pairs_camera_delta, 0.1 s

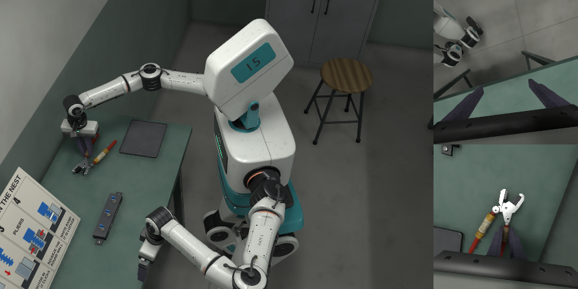R -517 33 1811, -2 66 75, -100 -8 4, 17. L -206 362 1437, -19 60 78, -35 70 -63, 128. Base. Camera 1403, 2 -66 -75

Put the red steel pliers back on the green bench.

R: position x=+1 y=+3 z=+2 rotation rx=-0.1 ry=+0.1 rz=-0.1 grip=-17 | L: position x=+0 y=+0 z=+0 | base forward=+0 left=+0 turn_left=+0.0
